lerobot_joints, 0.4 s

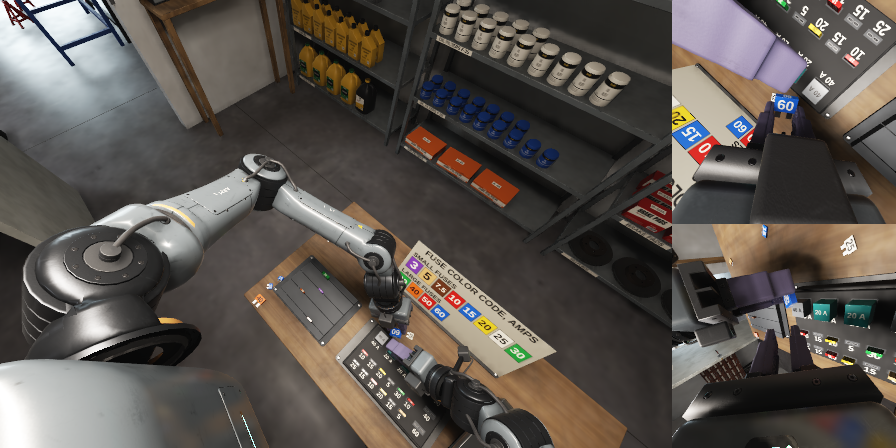R joints 71 32 -116 102 -21 5 -40, 351 23 146, -13 69 -71, 14 -70 -71, 21. L joints 49 39 -84 101 -49 -21 -11, 399 64 107, 8 -42 -90, -57 72 -39, 28. Torso joints 738. Base. Camera 196 55 893, 26 41 -88, 84 -55 0
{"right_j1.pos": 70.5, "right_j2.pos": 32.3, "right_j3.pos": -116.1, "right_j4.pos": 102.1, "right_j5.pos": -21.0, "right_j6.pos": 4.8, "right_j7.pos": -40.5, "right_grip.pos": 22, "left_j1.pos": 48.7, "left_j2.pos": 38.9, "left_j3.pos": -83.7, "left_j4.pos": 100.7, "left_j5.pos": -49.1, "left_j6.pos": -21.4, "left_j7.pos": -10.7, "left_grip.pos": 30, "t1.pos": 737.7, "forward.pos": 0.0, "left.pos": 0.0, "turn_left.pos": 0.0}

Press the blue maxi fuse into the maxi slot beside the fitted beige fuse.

{"right_j1.pos": 70.4, "right_j2.pos": 32.3, "right_j3.pos": -116.1, "right_j4.pos": 102.0, "right_j5.pos": -20.9, "right_j6.pos": 4.8, "right_j7.pos": -40.5, "right_grip.pos": 22, "left_j1.pos": 34.4, "left_j2.pos": 47.7, "left_j3.pos": -75.5, "left_j4.pos": 107.2, "left_j5.pos": -36.3, "left_j6.pos": -15.4, "left_j7.pos": 19.8, "left_grip.pos": 19, "t1.pos": 737.9, "forward.pos": -0.1, "left.pos": 0.0, "turn_left.pos": 0.0}
